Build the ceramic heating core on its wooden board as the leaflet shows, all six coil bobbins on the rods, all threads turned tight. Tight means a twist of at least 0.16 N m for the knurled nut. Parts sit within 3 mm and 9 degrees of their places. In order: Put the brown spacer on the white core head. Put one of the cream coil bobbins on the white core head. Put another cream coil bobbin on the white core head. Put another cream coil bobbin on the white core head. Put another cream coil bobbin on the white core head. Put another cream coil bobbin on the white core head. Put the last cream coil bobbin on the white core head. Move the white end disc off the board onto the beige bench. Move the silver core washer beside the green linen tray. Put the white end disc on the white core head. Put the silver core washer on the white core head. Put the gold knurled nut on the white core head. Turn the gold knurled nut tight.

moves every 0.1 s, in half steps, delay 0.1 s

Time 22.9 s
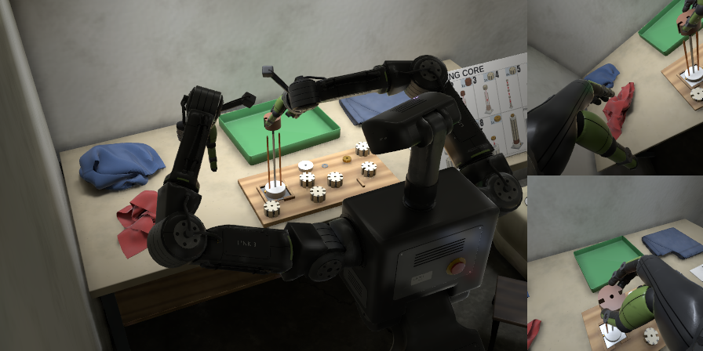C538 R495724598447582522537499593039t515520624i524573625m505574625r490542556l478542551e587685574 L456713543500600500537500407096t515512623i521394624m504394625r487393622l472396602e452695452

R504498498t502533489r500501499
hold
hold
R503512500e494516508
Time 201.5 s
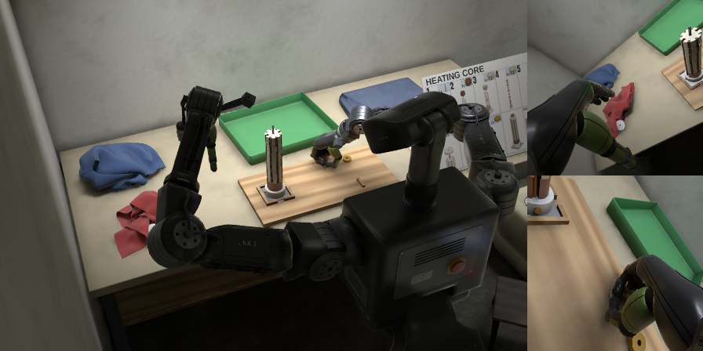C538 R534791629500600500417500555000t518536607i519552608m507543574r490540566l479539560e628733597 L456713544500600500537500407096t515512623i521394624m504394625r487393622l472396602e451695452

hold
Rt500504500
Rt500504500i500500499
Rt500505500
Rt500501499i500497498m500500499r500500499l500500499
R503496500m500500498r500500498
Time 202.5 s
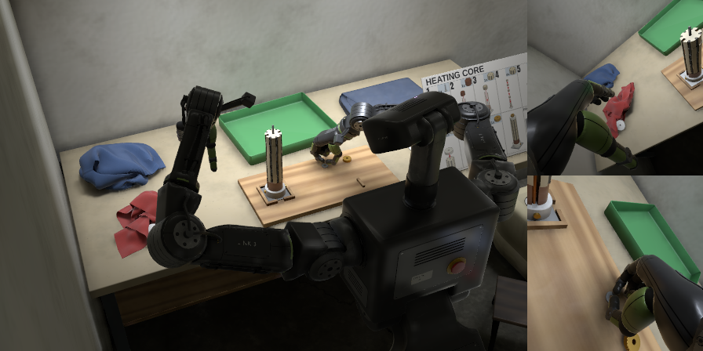C538 R534786629500600500417500555005t517532606i518561608m506543573r490540565l478539559e628731597 L456713544500600500537500407096t515512623i521394624m504394625r487393622l472396602e451695452

R503464500t500491501m500500501r500500501e497478500
R502468501t500495501e497480500
R503480500e497490500
Re500498500
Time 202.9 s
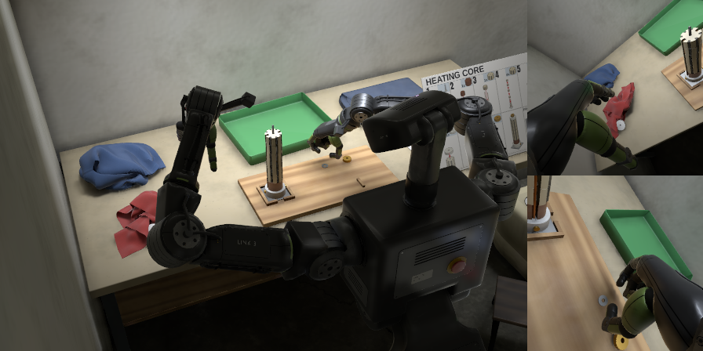C538 R534780629500600500417500555018t517524607i517570608m506543574r490540566l478539560e628728597 L456713544500600500537500407096t515512623i521394624m504394625r487393622l472396602e451695452

hold
hold
R503514500
R501532498
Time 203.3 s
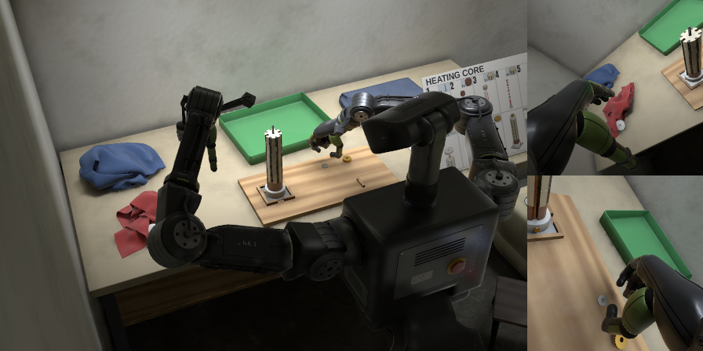C538 R534781629500600500417500555018t517524607i517570608m506543574r490540566l478539560e628729597 L456713543500600500537500407096t515512623i521394624m504394625r487393622l472396602e451695452

R501542498
R501538498
R501530498
R501518498
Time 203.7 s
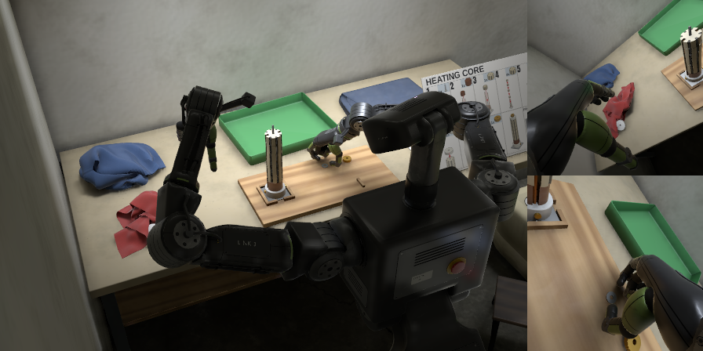C538 R534789629500600500417500555018t517524607i517570608m506543574r490540566l478539560e628732597 L456713544500600500537500407096t515512623i521394624m504394625r487393622l472396602e451695452

hold
R503500500
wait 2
Rt501505500i501495500
hold
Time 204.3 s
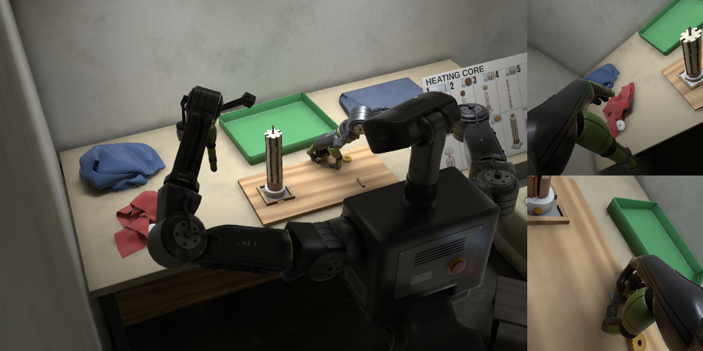C538 R534791629500600500417500555018t517524607i517570608m506543574r490540566l478539560e628734597 L456713544500600500537500407096t515512623i521394624m504394625r487393622l472396602e451695452

Ri500495500
Ri500495500
Rt500501500i500495500
Rt499497500i500495500
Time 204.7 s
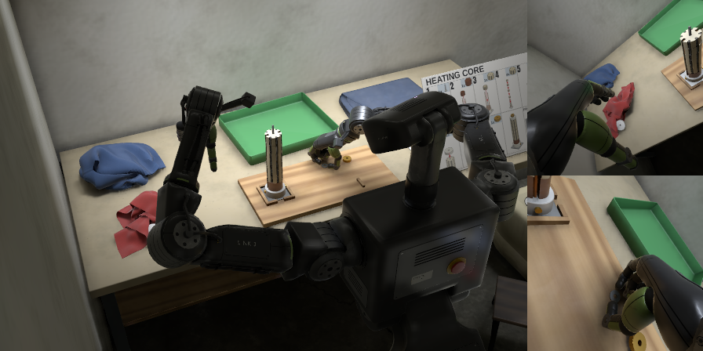C538 R534791629500600500417500555010t518529607i518564608m506543574r490540566l478539560e628734597 L456713544500600500537500407096t515512623i521394624m504394625r487393622l472396602e451695452

Rt499496500i500495500
Ri501495500
Ri501495500
Ri501495500
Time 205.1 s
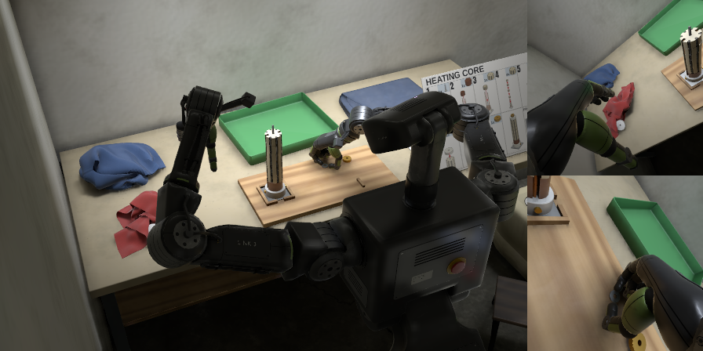C538 R534791629500600500417500555010t517525607i518558608m506543574r490540566l478539560e628734597 L456713544500600500537500407096t515512623i521394624m504394625r487393622l472396602e451695452

Ri500495500
Ri500495500
Rt500503499i500498499m500500499
Rt501505500i501497500m500501500
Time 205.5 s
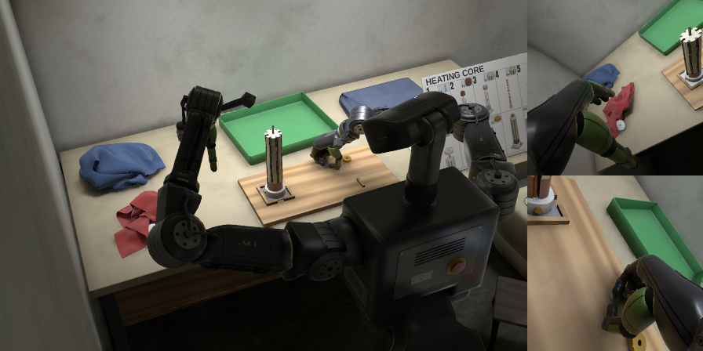C538 R534791629500600500417500555008t517525607i519553608m506543574r490540566l478539560e628734597 L456713544500600500537500407096t515512623i521394624m504394625r487393622l472396602e451695452

hold
Rt500505500i500498500
Rt500505500
Rt500505500
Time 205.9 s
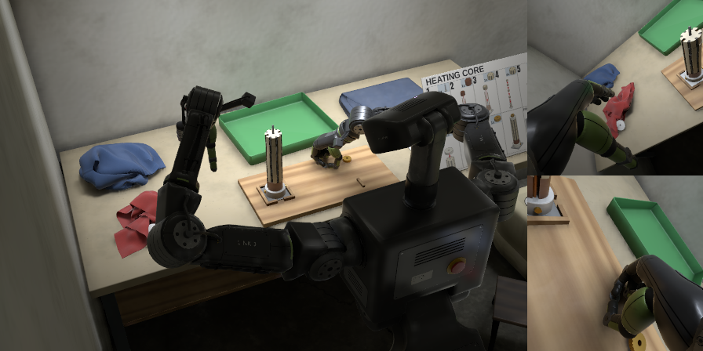C538 R534791629500600500417500555002t518531607i520551608m506544574r490540566l478539560e628734597 L456713544500600500537500407096t515512623i521394624m504394625r487393622l472396602e451695452

Rt500505500
Rt500505500
Rt500505500
Rt500505500
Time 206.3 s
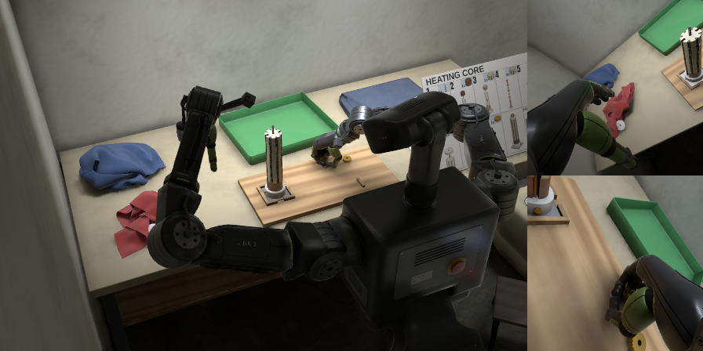C538 R534791629500600500417500555000t517537607i519551608m506544574r490540566l478539560e628734597 L456713544500600500537500407096t515512623i521394624m504394625r487393622l472396602e451695452

Rt500505500
R501490498t500490499i498514499
R501478498t499485500i498519500
R503468500t500485500i498517499
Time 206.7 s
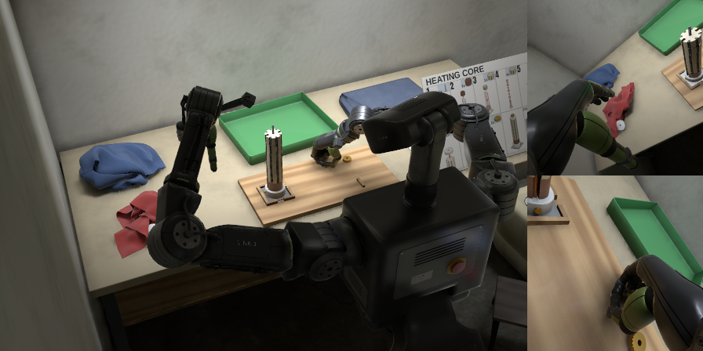C538 R534791629500600500417500555000t517539607i519554608m506544574r490540566l478539560e628733597 L456713544500600500537500407096t515512623i521394624m504394625r487393622l472396602e451695452

R503464500t500491501e502478501
R504462498t500497500e500476500
R503464500t500499499e497480500
R503474500
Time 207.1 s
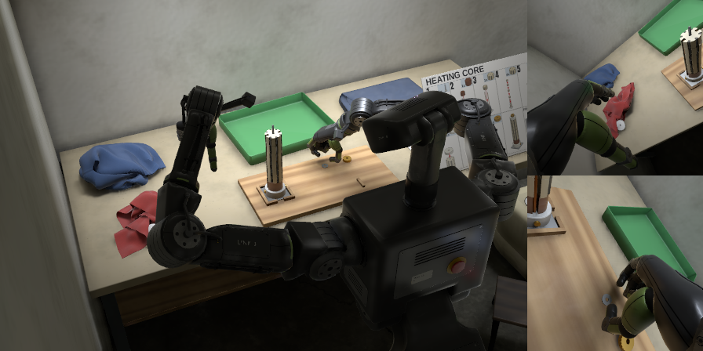C538 R534783629500600500417500555018t517524607i517570607m506544574r490540566l478539560e628728597 L456713544500600500537500407096t515512623i521394624m504394625r487393622l472396602e451695452

hold
hold
hold
hold
hold
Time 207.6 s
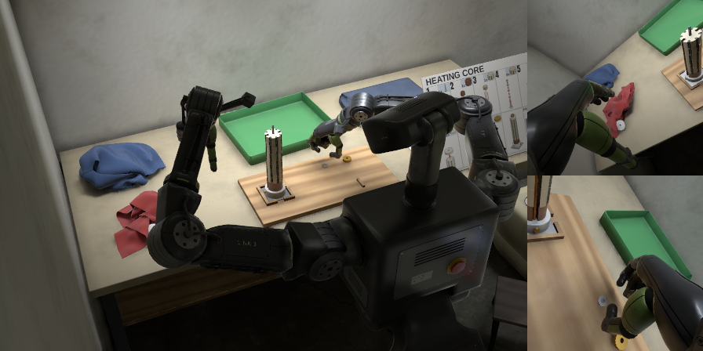C538 R534780629500600500417500555018t517524606i517570607m506544574r490540566l478539560e628728597 L456713544500600500537500407096t515512623i521394624m504394625r487393622l472396602e451695452

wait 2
R503516500
R503532500
R504540498
R503536500
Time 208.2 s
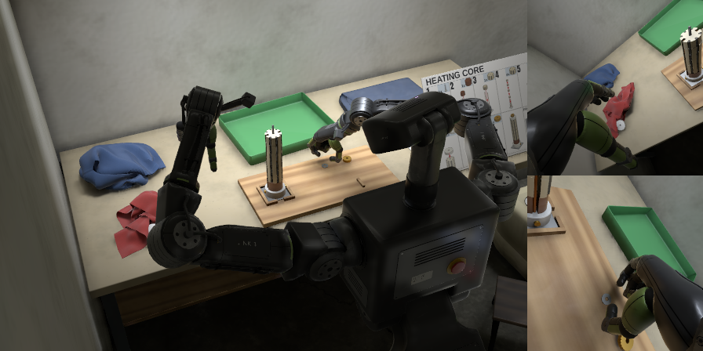C538 R534786629500600500417500555018t517524606i517570607m506544574r490540566l478539560e628731597 L456713544500600500537500407096t515512623i521394624m504394625r487393622l472396602e451695452

R503528500
R501516498
R502508497
hold
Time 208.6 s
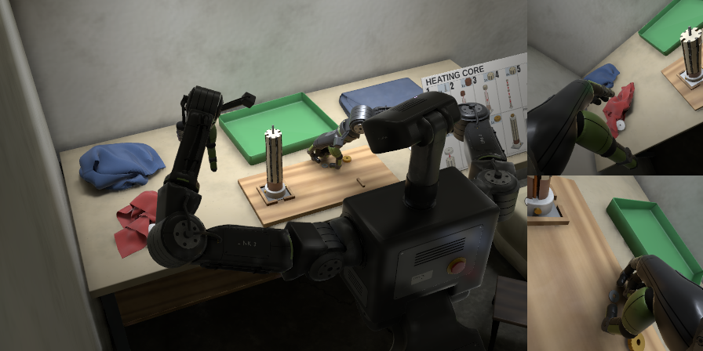C538 R534791629500600500417500555018t517524606i517570607m506544574r490540566l478539560e628733597 L456713544500600500537500407096t515512623i521394624m504394625r487393622l472396602e451695452

hold
hold
Rt500505500i500495500
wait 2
Ri500495500
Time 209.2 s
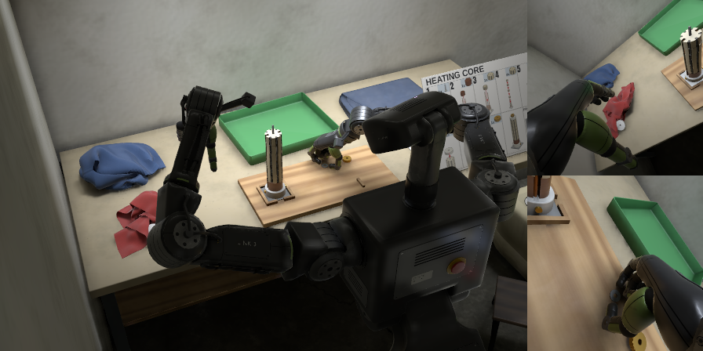C538 R534791629500600500417500555013t517528606i517567607m506544574r490540566l478539560e628733597 L456713544500600500537500407096t515512623i521394624m504394625r487393622l472396602e451695452

hold
Rt500497500i501495500
Rt500496500i501495500
Ri501495500
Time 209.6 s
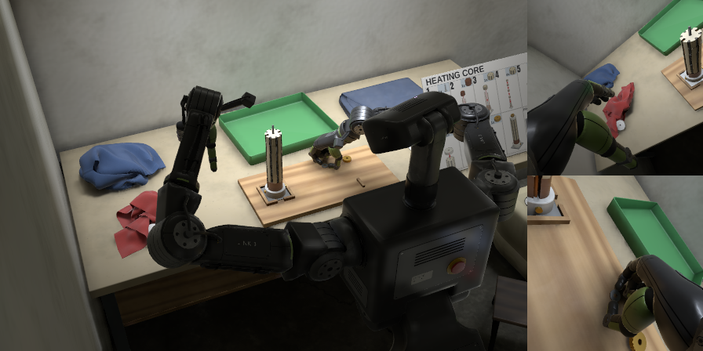C538 R534791629500600500417500555010t517529606i518563608m506544574r490540566l478539560e628733597 L456713544500600500537500407096t515512623i521394624m504394625r487393622l472396602e451695452

Ri500495500
Ri500495500
Ri500495500
Ri501495500
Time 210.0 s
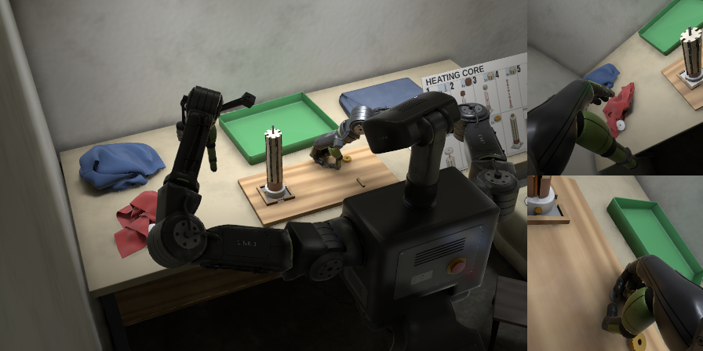C538 R534791629500600500417500555010t517525606i518557608m506544574r490540566l478539560e628733597 L456713544500600500537500407096t515512623i521394624m504394625r487393622l472396602e451695452

Ri500499500
Rt500504499i500498498m500500499r500500499l501500499
Rt500504500i500498500m500499500r500501500l501500500
Rt500505500r500500501
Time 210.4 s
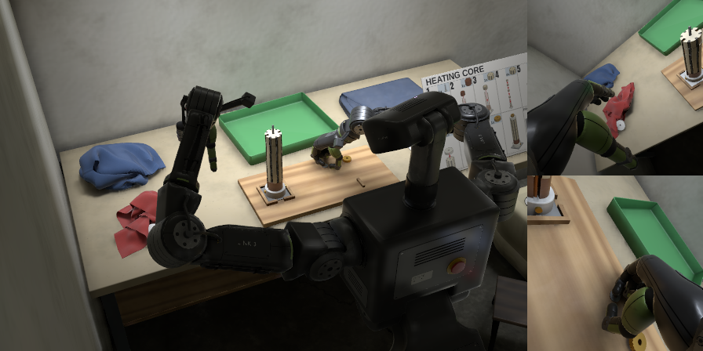C538 R534791629500600500417500555008t517526606i519554608m506544574r490540566l478539560e628733597 L456713544500600500537500407096t515512623i521394624m504394625r487393622l472396602e451695452

Rt500504501m500500501r500500501
Rt500505500
Rt500505500
Rt500505500
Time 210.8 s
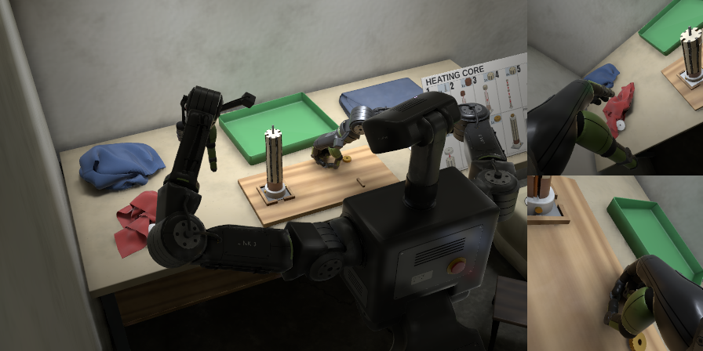C538 R534791629500600500417500555000t517533607i519552608m506543574r490540566l479539560e628733597 L456713544500600500537500407096t515512623i521394624m504394625r487393622l472396602e451695452

Rt500505500
Rt500505500
Rt500505500
Rt500505500
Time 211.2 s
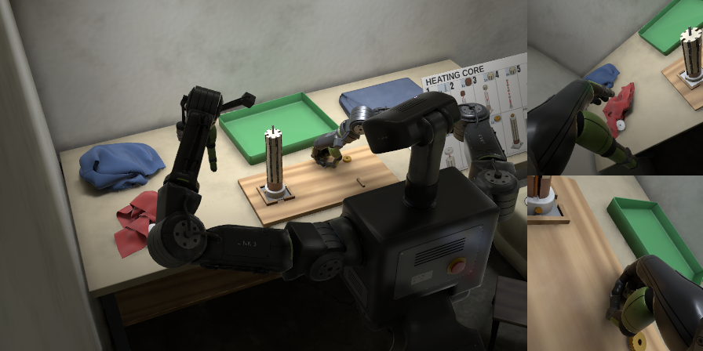C538 R534791629500600500417500555000t517539607i519552608m506543574r490540566l479539560e628733597 L456713544500600500537500407096t515512623i521394624m504394625r487393622l472396602e451695452

Rt500501499i500498499
R503490500t500498499i500500499
R503478500t500492500i499507500
R501468498t500487501i498515500
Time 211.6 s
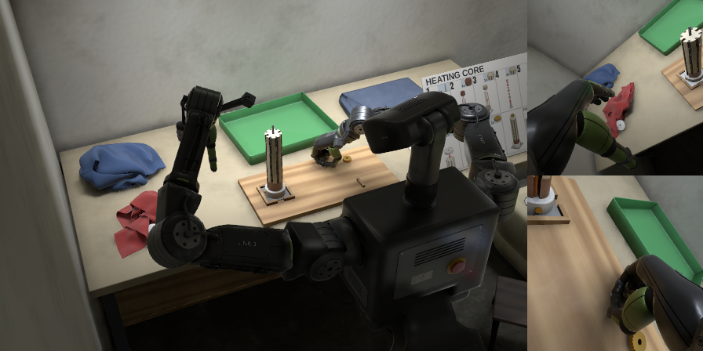C538 R534790629500600500417500555000t517539606i519552608m506544574r490540566l479539560e628733597 L456713544500600500537500407096t515512623i521394624m504394625r487393622l472396602e451695452

R501464498t500487500i498517500
R503462500t500490500
R503464500e500476500 Le500502500
R503474500t500498500
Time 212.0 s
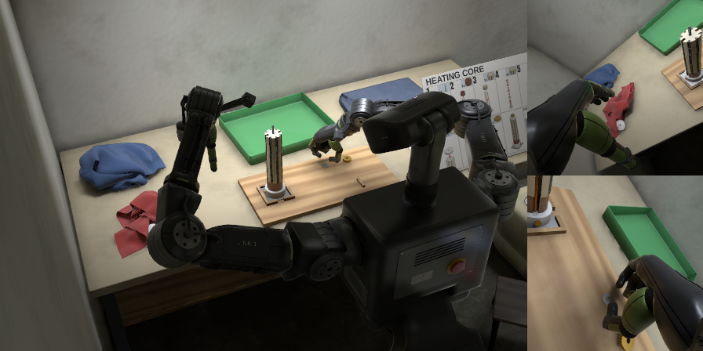C538 R534783629500600500417500555017t517525607i517569608m506544575r490540566l479539560e628729597 L456713543500600500537500407096t515512623i521394624m504394625r487393622l472396602e451696452

R503486500
hold
R503498500
hold
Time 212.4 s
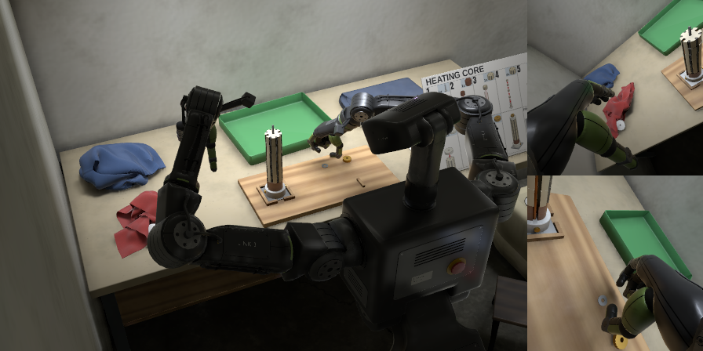C538 R534780629500600500417500555018t517524607i517570608m506544575r490540566l479539560e628728597 L456713544500600500537500407096t515512623i521394624m504394625r487393622l472396602e451696452

R501508498
R501524498
R503536500
R503538500
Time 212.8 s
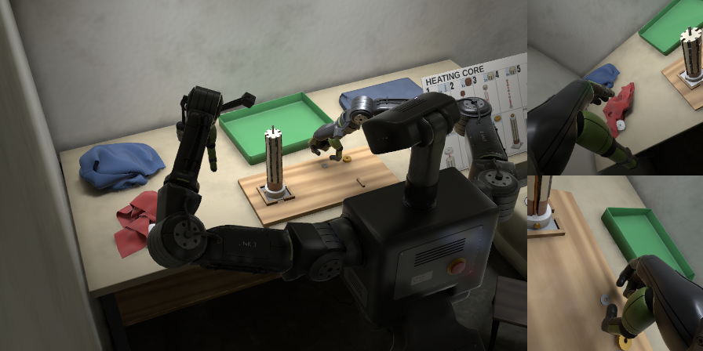C538 R534784629500600500417500555018t517524607i517570608m506544575r490540566l479539560e628729597 L456713543500600500537500407096t515512623i521394624m504394625r487393622l472396602e451696452

R501532498
R502524497
R502512497
R503504500
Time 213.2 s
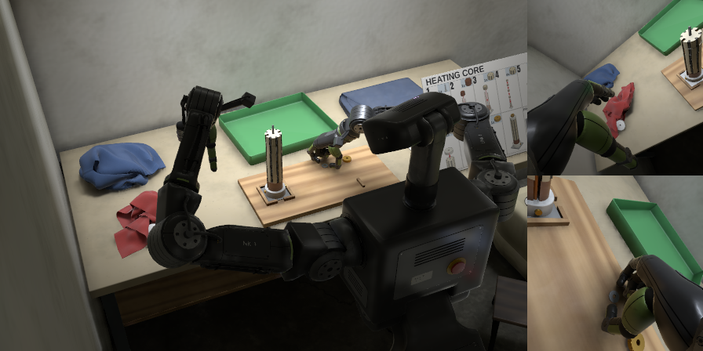C538 R534791629500600500417500555018t517524607i517570608m506544575r490540566l479539560e628733597 L456713544500600500537500407096t515512623i521394624m504394625r487393622l472396602e451696452

hold
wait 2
Rt501505500i501495500
hold
Ri500495500
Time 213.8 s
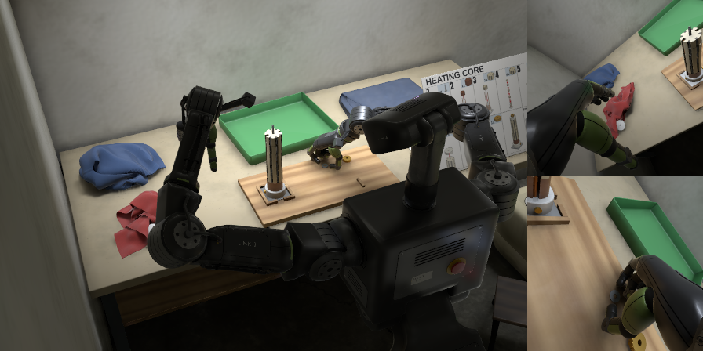C538 R534791629500600500417500555015t517526607i517568608m506544575r490540566l479539560e628733597 L456713544500600500537500407096t515512623i521394624m504394625r487393622l472396602e451696452

Ri500495500
Ri500495500
Rt499497500i501495500
Ri501495500
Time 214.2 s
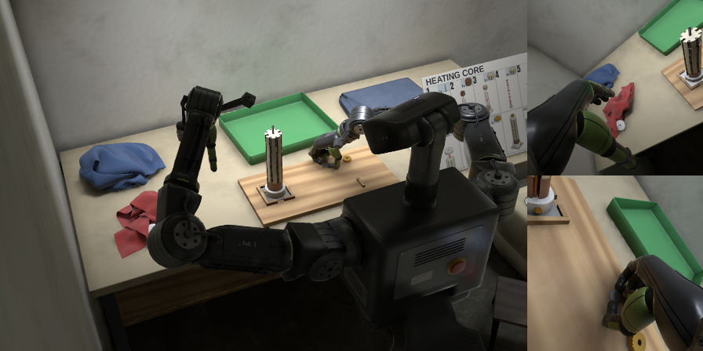C538 R534791629500600500417500555009t518529607i518563608m506544574r490540566l479539560e628733597 L456713544500600500537500407096t515512623i521394624m504394625r487393622l472396602e451696452

Ri501495500
Ri501495500
Ri500495500
Ri500495500
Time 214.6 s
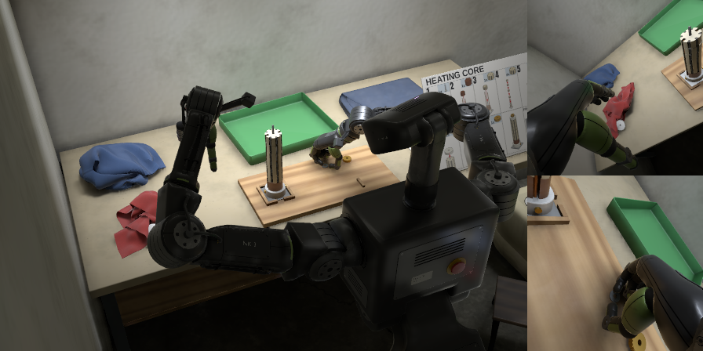C538 R534791629500600500417500555009t517526607i519556608m506544574r490540566l479539560e628733597 L456713544500600500537500407096t515512623i521394624m504394625r487393622l472396602e451696452

Rt500502499i500499499
Rt501505499i501497498m500500498r500500498l500500499
Rt500505500i500498500m499500500r500500499l499500500
Rt500505500m500500501l500499500
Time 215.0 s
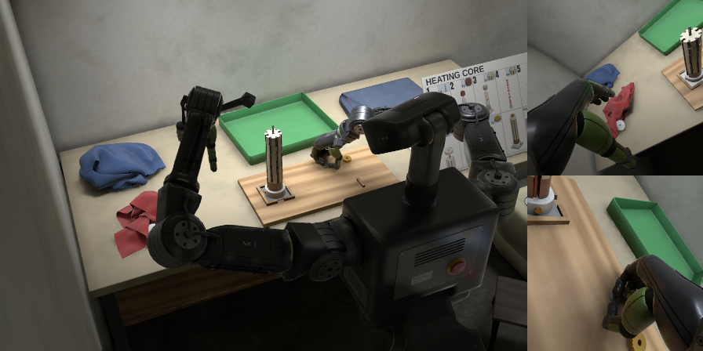C538 R534791629500600500417500555004t518529606i519553607m506544574r490540566l479539559e628733597 L456713544500600500537500407096t515512623i521394624m504394625r487393622l472396602e451696452

Rt500505500m500500501r500500501l500500501
Rt500505500
Rt500505500
Rt500505500
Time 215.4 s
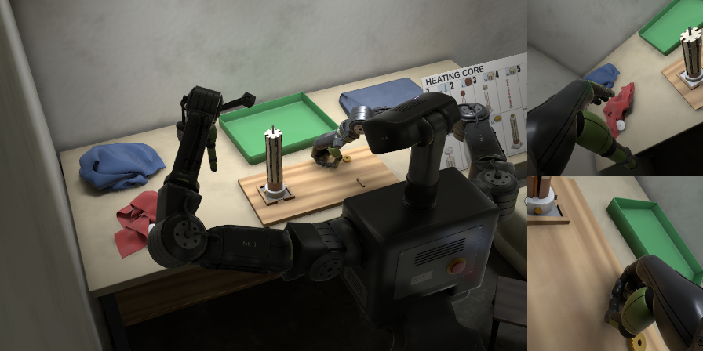C538 R534791629500600500417500555000t518535606i519552608m506543574r490540566l478539560e628733597 L456713544500600500537500407096t515512623i521394624m504394625r487393622l472396602e451696452

Rt500504500
Rt500505500
Rt500505500i500499499
Rt500501499i500497499l500500499
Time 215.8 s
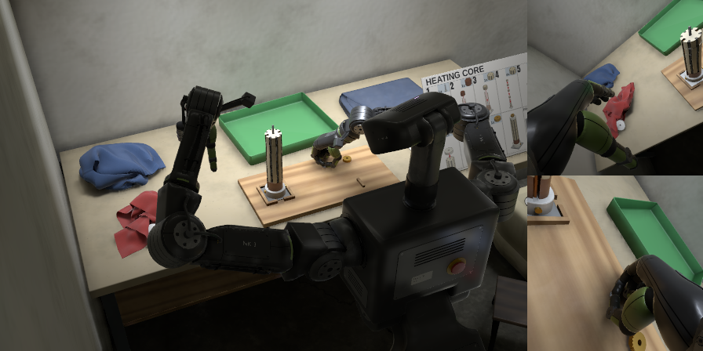C538 R534791629500600500417500555000t517539607i519552609m506543574r490540566l478539560e628733597 L456713544500600500537500407096t515512623i521394624m504394625r487393622l472396602e451696452

R503492500t500498499i500499499
R504478498t500492500i499507500
R504466498t499487500i498515499
R501462498t500486500i498516499l501500500
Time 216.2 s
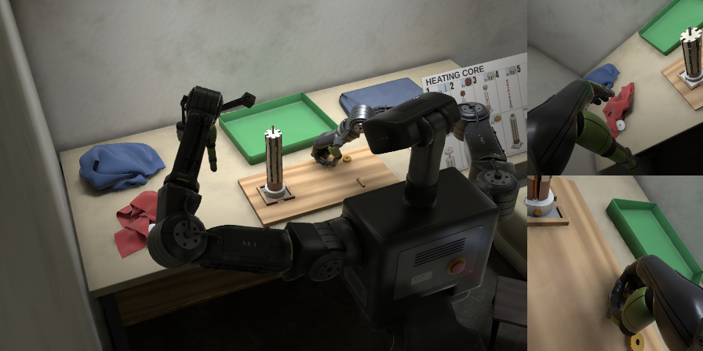C538 R534788629500600500417500555000t517536607i519555608m506544574r490540566l478539559e628732597 L456713544500600500537500407096t515512623i521394624m504394625r487393622l472396602e451696452

R501462498t500490500i499512500
R503466500i499506500
R503474500
R503486500e497488500
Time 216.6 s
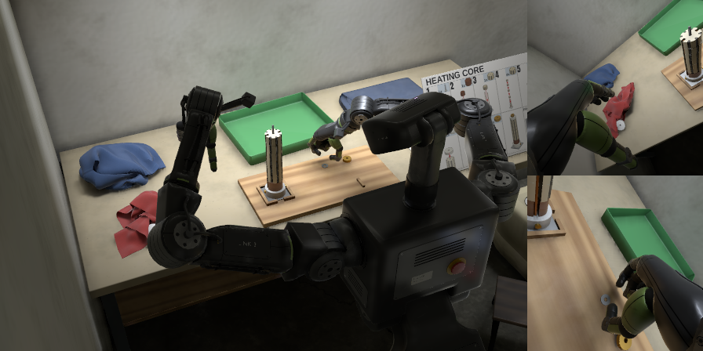C538 R534782629500600500417500555017t517524607i517569608m506544574r490540566l479539559e628729597 L456713544500600500537500407096t515512623i521394624m504394625r487393622l472396602e451696452

hold
hold
hold
R503516500
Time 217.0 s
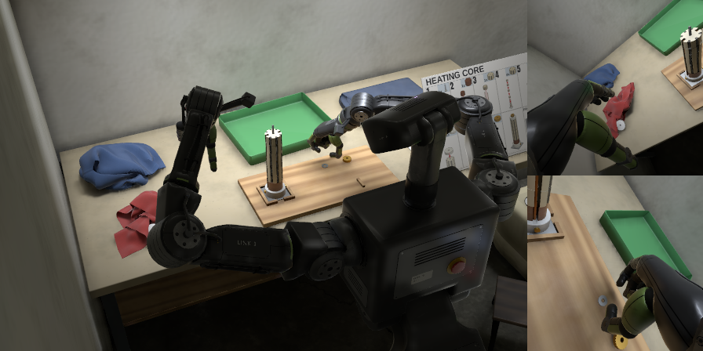C538 R534780629500600500417500555018t517524607i517570608m506544574r490540566l479539559e628728597 L456713544500600500537500407096t515512623i521394624m504394625r487393622l472396602e451695452

R503532500
R503540500
R501538498
R501530498
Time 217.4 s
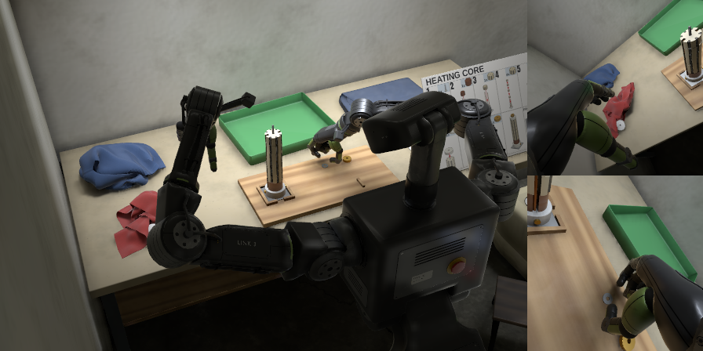C538 R534786629500600500417500555018t517524607i517570608m506544574r490540566l479539559e628731597 L456713544500600500537500407096t515512623i521394624m504394625r487393622l472396602e451695452

R501518498
hold
hold
hold
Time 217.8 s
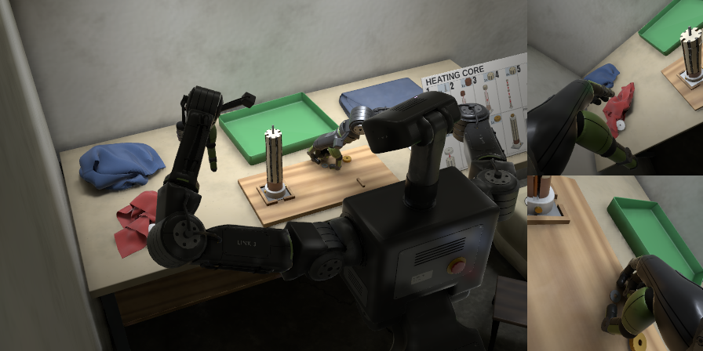C538 R534791629500600500417500555018t517524607i517570608m506544574r490540566l479539559e628734597 L456713544500600500537500407096t515512623i521394624m504394625r487393622l472396602e451695452

R503498500
Rt500505500i500495500
hold
Ri500495500
Ri500495500
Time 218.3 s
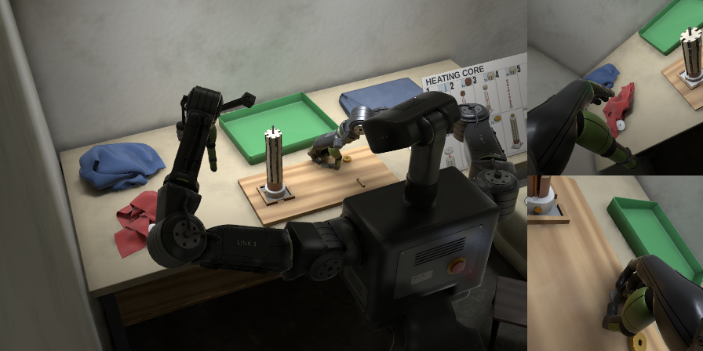C538 R534791629500600500417500555012t517528607i517566608m506544574r490540566l479539559e628734597 L456713544500600500537500407096t515512623i521394624m504394625r487393622l472396602e451695452

Rt500501500i500495500
Rt500501500i500495500
Rt500503500i500495500
Rt500504500i500495500
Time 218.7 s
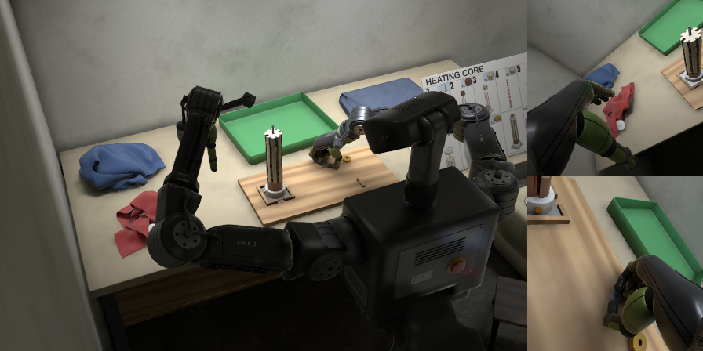C538 R534791629500600500417500555007t517530607i518561608m506543574r490540566l479539559e628734597 L456713544500600500537500407096t515512623i521394624m504394625r487393622l472396602e451695452

Ri501495500
Rt501503500i501495500
Rt500503500i501495500
Rt500503500i500495500
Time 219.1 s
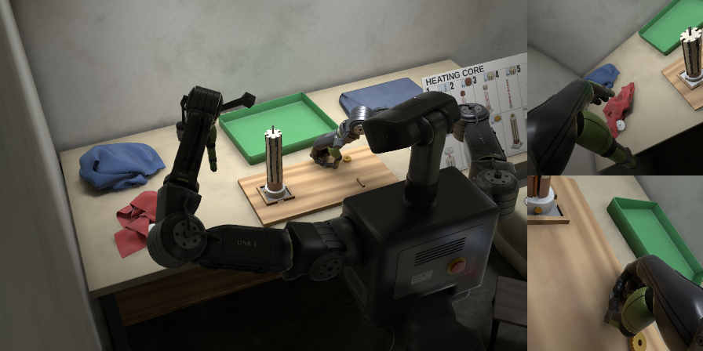C538 R534791629500600500417500555001t518534607i519556608m506543574r490540566l479539559e628734597 L456713544500600500537500407096t515512623i521394624m504394625r487393622l472396602e451695452

Rt500503499
Rt500504499
hold
Rt500504500
Rt500504500
Rt500504500
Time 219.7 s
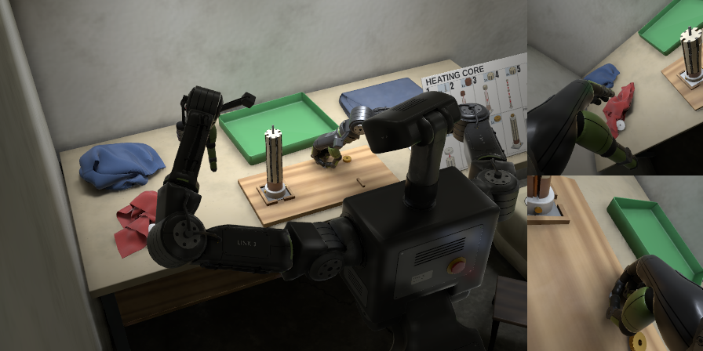C538 R534791629500600500417500555000t517540607i519552608m506543574r490540566l479539559e628734597 L456713544500600500537500407096t515512623i521394624m504394625r487393622l472396602e451695452

Rt500501499i500497499
R503496500i501497498m500500498r500500498l500500499
R503486500t500497500i500502499m500500499r500500499
R503472500t500490500i499512500l500500501
R501464498t500486500i498516500m500500501r500500501l500500501
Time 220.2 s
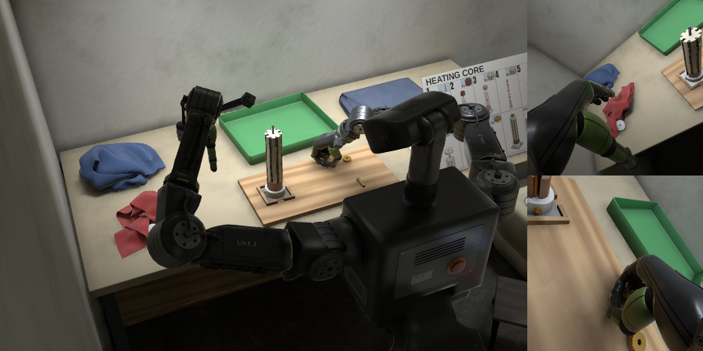C538 R534790629500600500417500555000t517539606i519553608m506543573r490540565l479539559e628732597 L456713544500600500537500407096t515512623i521394624m504394625r487393622l472396602e451695452

R502462497t500487501i498515500e500476500 Le502500501
R504464498t500491502m500500501
R503468500t499496500i499504500
R502478501t500499499
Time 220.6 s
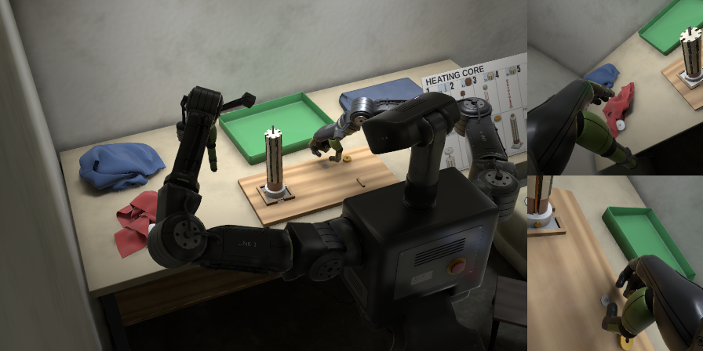C538 R534782629500600500417500555017t517524608i517569608m506543574r490540566l479539560e628728597 L456713543500600500537500407096t515512623i521394624m504394625r487393622l472396602e451696452

hold
R503498500
hold
R502502497
R504516498
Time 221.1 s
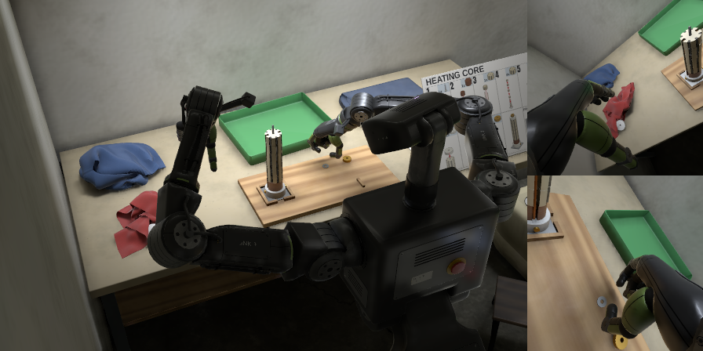C538 R534780629500600500417500555018t517524606i517570608m506543574r490540566l479539560e628728597 L456713544500600500537500407096t515512623i521394624m504394625r487393622l472396602e451696452

R505530496
R505538496
R504536498
R504530498
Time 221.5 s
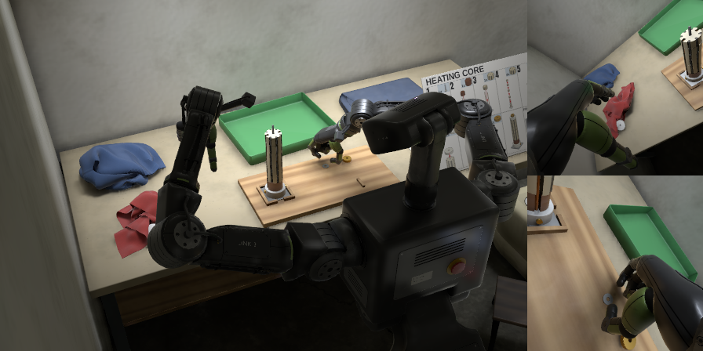C538 R535787629500600500417500555018t517524606i517570608m506543574r490540566l479539560e629732597 L456713544500600500537500407096t515512623i521394624m504394625r487393622l472396602e451696452

R503518500
R503508500
hold
hold
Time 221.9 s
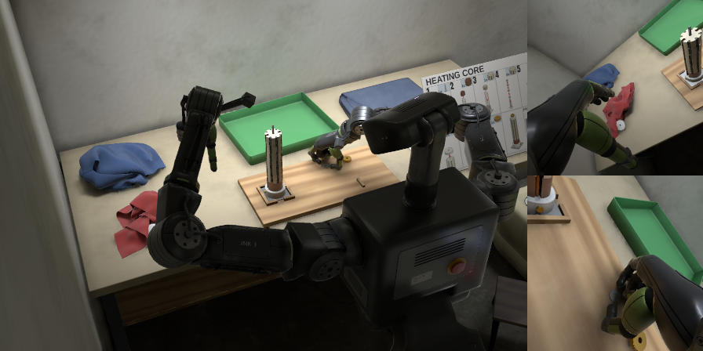C538 R535791629500600500417500555018t517524606i517570608m506543574r490540566l479539560e629733597 L456713544500600500537500407096t515512623i521394624m504394625r487393622l472396602e451696452

hold
Rt500505500i500495500
hold
Ri500495500
Ri500495500
